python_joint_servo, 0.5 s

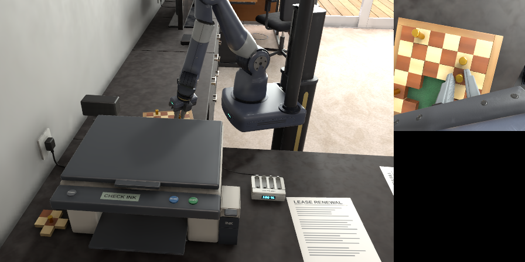R joints -11 41 121 -57 23 133, 375 -10 42, 13 -31 -94, -92 -39 -1, 21. Torso joints 509. Base. Camera 614 1339 855, -19 -82 -54, -97 23 0
arm.servo_j([-0.201, 0.722, 2.116, -0.991, 0.403, 2.316])
arm.gripper.move(0.021)
torso.move(0.509)
base.move(0.000, 0.000, 0.000)

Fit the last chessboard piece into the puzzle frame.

arm.servo_j([-0.200, 0.716, 2.117, -0.984, 0.405, 2.308])
torso.move(0.555)
